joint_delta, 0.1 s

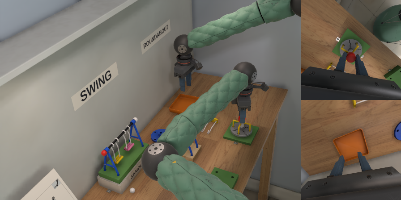R joints -49 136 29 88 122 -65 22, 846 -477 116, 0 0 -100, 1 100 0, 42. L joints 84 -13 -83 89 83 -98 129, 544 -410 86, 0 0 -100, -48 88 0, 27. Torso joints 539. Base. Camera 115 689 980, 52 -64 -56, -81 -58 -10

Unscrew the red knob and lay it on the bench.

L499502502502500502495510 B500500500
